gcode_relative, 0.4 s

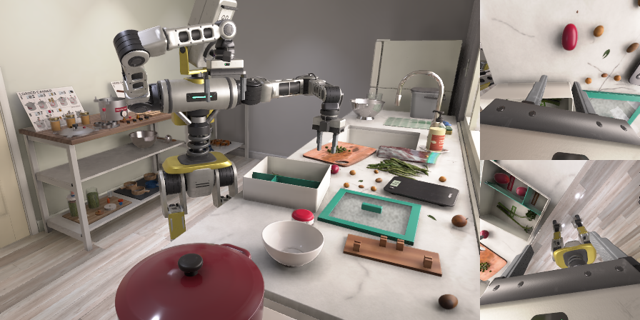R 276 38 343, 0 0 -100, 0 -100 0, 110. L 301 439 126, 0 0 -100, 86 51 0, 49. Base. Camera 1329 -307 504, -88 33 -33, 35 94 0

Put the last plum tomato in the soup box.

T2 G91 G1 X-30.3 Y62.4 Z-30.5 A0.1 B-0.2 C10.7 S49.0
